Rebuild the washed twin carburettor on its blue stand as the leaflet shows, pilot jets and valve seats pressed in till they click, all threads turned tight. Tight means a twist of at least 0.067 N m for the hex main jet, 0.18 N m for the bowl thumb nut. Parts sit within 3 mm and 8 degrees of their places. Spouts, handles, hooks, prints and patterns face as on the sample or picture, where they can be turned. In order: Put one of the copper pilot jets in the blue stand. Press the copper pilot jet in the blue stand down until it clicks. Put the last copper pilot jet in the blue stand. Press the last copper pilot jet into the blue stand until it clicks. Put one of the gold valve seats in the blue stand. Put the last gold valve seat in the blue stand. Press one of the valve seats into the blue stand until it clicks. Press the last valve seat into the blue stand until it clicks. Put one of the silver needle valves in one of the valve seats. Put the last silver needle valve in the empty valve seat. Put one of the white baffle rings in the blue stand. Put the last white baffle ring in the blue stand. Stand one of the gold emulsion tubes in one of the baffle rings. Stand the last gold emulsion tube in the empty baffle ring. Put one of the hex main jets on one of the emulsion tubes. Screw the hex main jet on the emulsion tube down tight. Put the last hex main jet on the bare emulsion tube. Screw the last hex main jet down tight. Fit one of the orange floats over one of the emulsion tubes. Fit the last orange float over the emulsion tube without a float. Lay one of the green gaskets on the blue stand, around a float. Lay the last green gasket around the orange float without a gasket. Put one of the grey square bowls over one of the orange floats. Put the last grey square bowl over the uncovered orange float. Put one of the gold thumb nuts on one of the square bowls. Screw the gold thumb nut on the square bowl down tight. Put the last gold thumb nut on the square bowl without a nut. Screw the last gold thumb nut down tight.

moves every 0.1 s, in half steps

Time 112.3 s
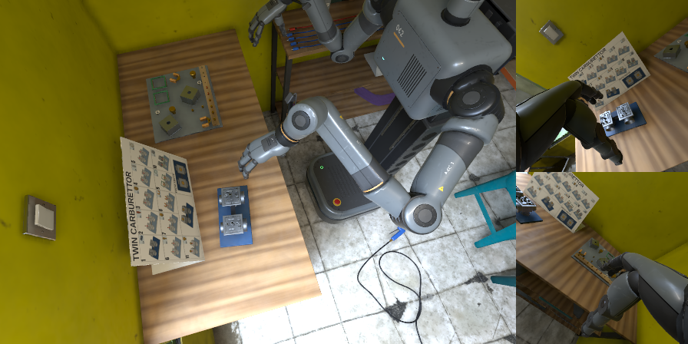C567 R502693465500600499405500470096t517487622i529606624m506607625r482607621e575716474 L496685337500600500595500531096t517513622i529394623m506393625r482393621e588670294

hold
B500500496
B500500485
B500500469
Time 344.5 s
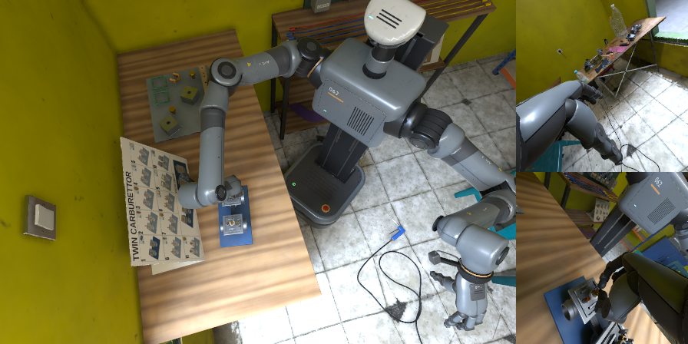C567 R469735328500600500580500560000t517534608i524553609m506544569r487542561e468663393 L614706245500600500483500598096t517513622i529394623m506393625r482393621e673703318

R500504500
hold
hold
hold
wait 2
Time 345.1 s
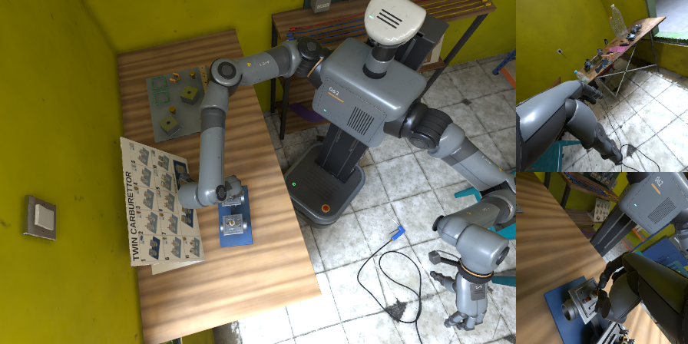C567 R469735329500600500580500560000t517535607i525553609m506544569r487542561e468664393 L614706245499600500483500598096t517513622i529394623m506393625r482393621e673703318

R499502499501536499500t502505498i500495497m500500499e494494514
R500502497501574499500t502506497i500494496m500500497r500500498
R497502497500596500500
R497500497500606500500m500500497r500501497
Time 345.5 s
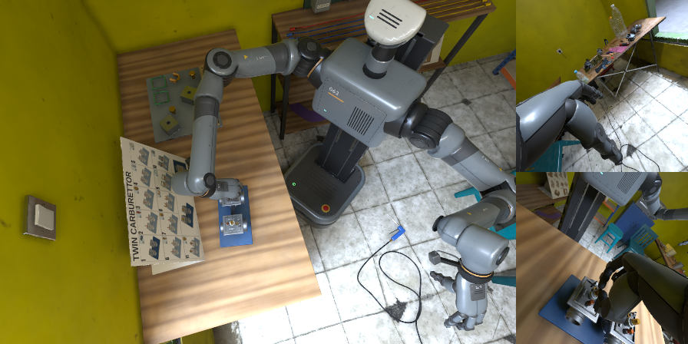C567 R469736328500600501600500508000t517535607i525553609m506544567r487542559e464662401 L614706245499600500483500598096t517513622i529394623m506393625r482393621e673703318

R496500498500610500500t501507498e473494600
R494498497499610499500m500501498r500501498
R494498497499610499500
R496500498497606500500
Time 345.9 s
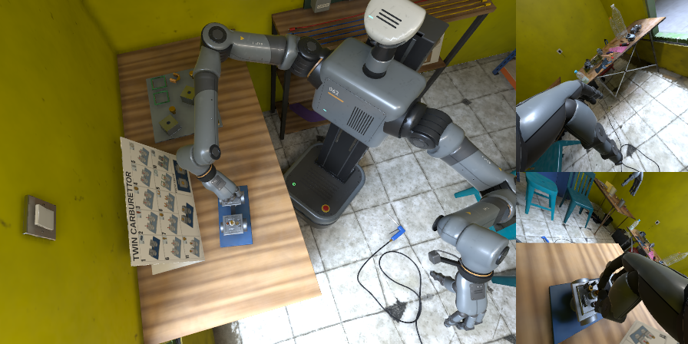C567 R468736328500600501573501432000t517535608i525554609m506545564r486543557e461658421 L614706246499600500483500598096t517513622i529394623m506393625r482393621e673704318

R496500498499592501500e515448554
R497500497499576499500
R497500497499566499500e528436507
R500500497499554499500
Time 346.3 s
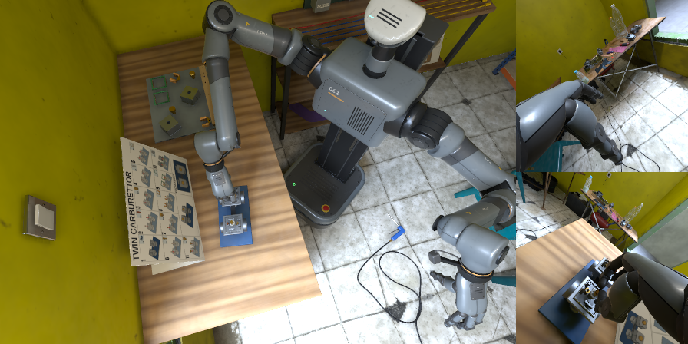C567 R467736328499600501525501403000t517535608i525554609m506545564r486543557e465646429 L614706246500600500483500598096t517513622i529394623m506393625r482393621e673703318

R502500496499540499500
R500498494500532500500e533446471
R500498497500530500500e528460477
R501500499500528500500
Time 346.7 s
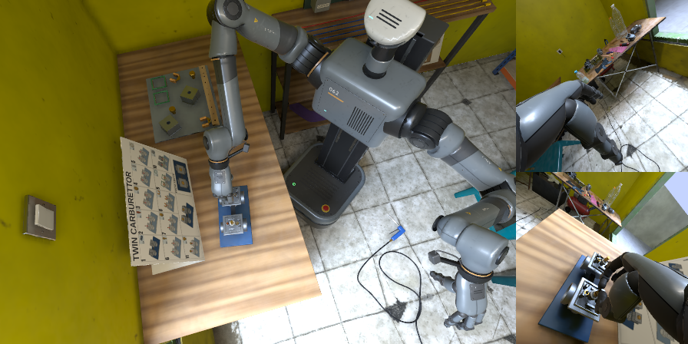C567 R467736328499600501500501400000t516535608i524550607m506545564r486543557e472635425 L614706245500600500483500598096t517513622i529394623m506393625r482393621e673704317

R501502499501528499500i500495497m500500499r500500499
R499500499500530500500t502507496i500498500
R499500499500536500500t502507497e471550530
R499500496500526500500t502507497i500498500
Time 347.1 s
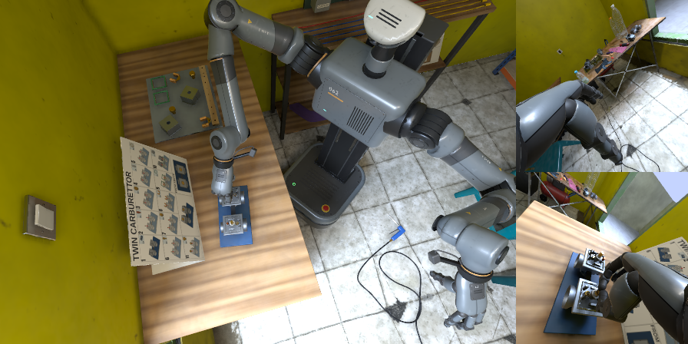C567 R467736328500600501477501403000t516536608i524548606m506545563r486543556e468642430 L614706246500600500483500598096t517513622i529394623m506393625r482393621e673703318

hold
Ri500498499
R500500497t503508497i500497499
hold
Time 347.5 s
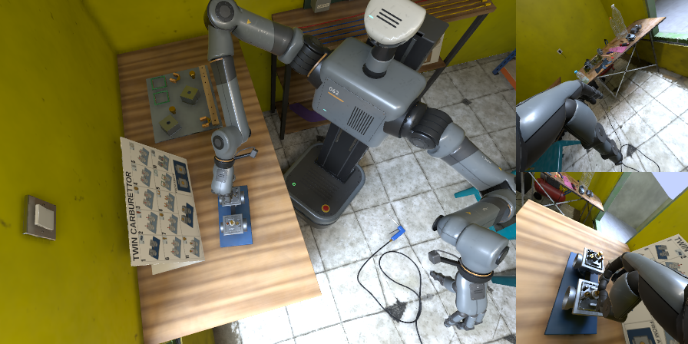C567 R467736329500600501476501403000t516537608i524547607m506545563r486543556e467643431 L614706246500600500483500598096t517513622i529394623m506393625r482393621e673703318

Rt503508497i500497499
Rt503509496i500496498
hold
hold
hold
hold
hold
hold
hold
hold
hold
hold
hold
hold
hold
Ri500497498
hold
hold
Rt503508497
hold
hold
hold
hold
hold
hold
hold
Rt502508496
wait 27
Ri500498497
Rt503507496
Ri500498498
R500500497500500500500
hold
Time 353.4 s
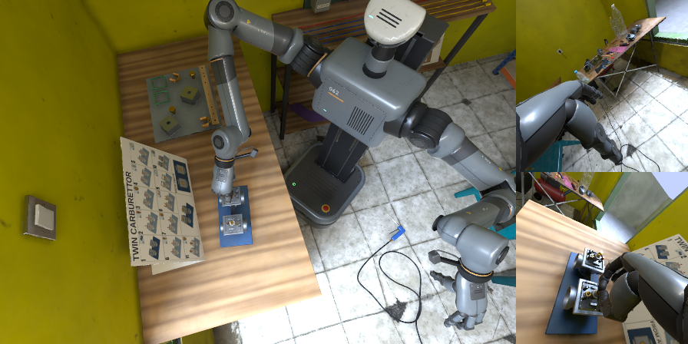C567 R468736329501600501476501403000t515537607i524548607m506545563r486543556e467643432 L614706246500600500483500598096t517513622i529394623m506393625r482393621e673703318

R500500497
hold
R501500499500500500500
hold
hold
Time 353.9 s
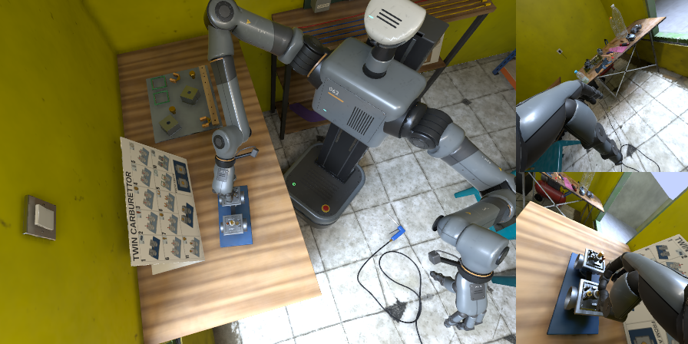C567 R468736329501600500476501403000t515538607i524548607m506545563r486543556e467644432 L614706245500600500483500598096t517513622i529394623m506393625r482393621e674703318

hold
R500500500500500500500
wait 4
Rt502505498i500498499m500500501r500500501
Rt501500499i500505501m500499504r500499504
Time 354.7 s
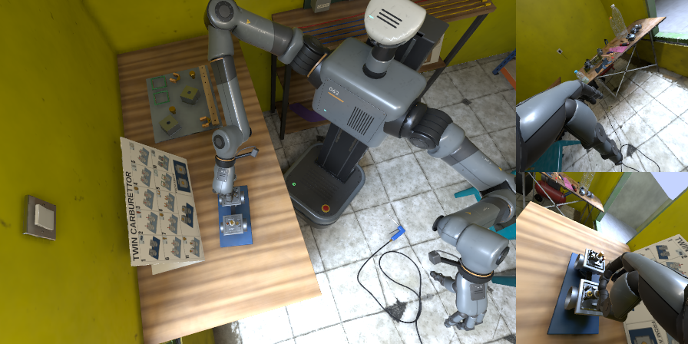C567 R468736329501600500476500403000t516538607i524548607m506544564r486543557e466644432 L614706245500600500483500598096t517513622i529394623m506393625r482393621e674703318

Rt501494500i501512502m500499509r500500507
Rt501491501i502514502m500501508r500498509
Rt501493501m500500506
Rm500500504
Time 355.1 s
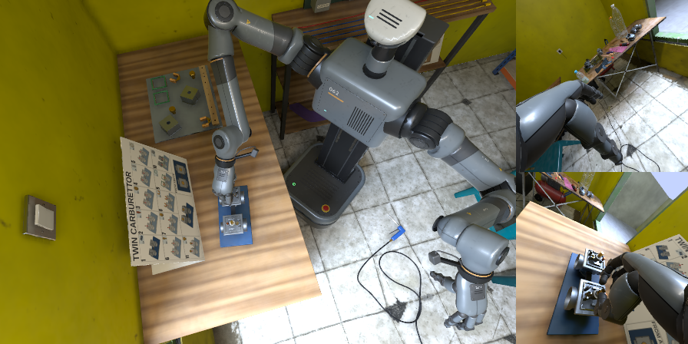C567 R468736329501600500476501403006t517530608i525562609m506544573r487540566e466644432 L614706245500600500483500598096t517513622i529394623m506393625r482393621e674703318

Ri500501500
hold
Rt500501500i500499500
hold
Ri500499500
Rt500501500
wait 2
R490502495503496503500
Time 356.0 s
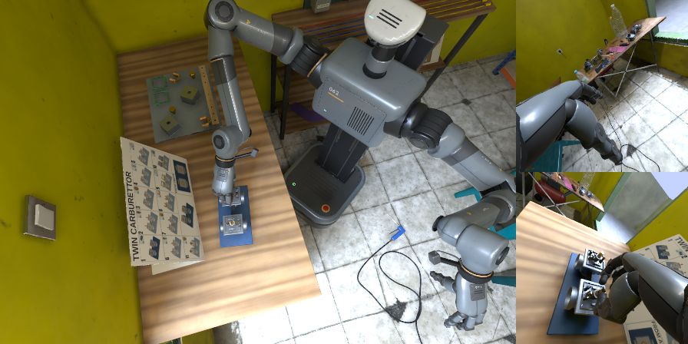C567 R468736329501600501477501403005t517531608i525562609m506544575r487540566e466644432 L614706245500600500483500598096t517513622i529394623m506393625r482393621e674703318

R482504492504490504500t501502499i500497499m500500499r500500499e500498486
R489502494503476503500t500501500i500498500m500501500r500500501e502496490
R497502497501464501500t500501499i500499499m500500499r500500501
R499498499500458500500t500503499i500498499m500500498r500500499e510480482
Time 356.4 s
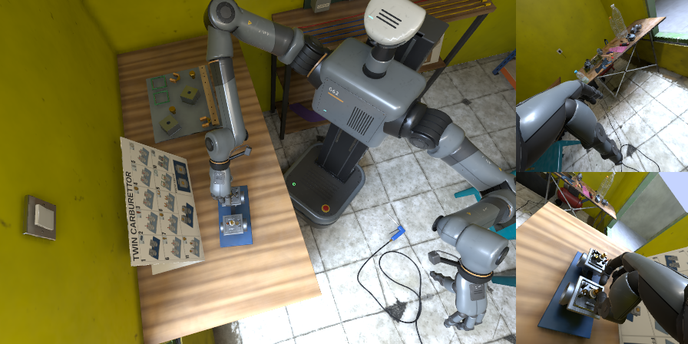C567 R466737328499600503497503400003t517532607i525560608m506544574r487540567e467642429 L614706245500600500483500598096t517513622i529394623m506393625r482393621e673703318

R499498499500456500500m500500497r500500497e496506493
R501500499500452500500t501503499i500497499m500500497e477544511
R503502500500448500500t500499501i500501501m500500502r500500501e470564515
R501502501500446500500
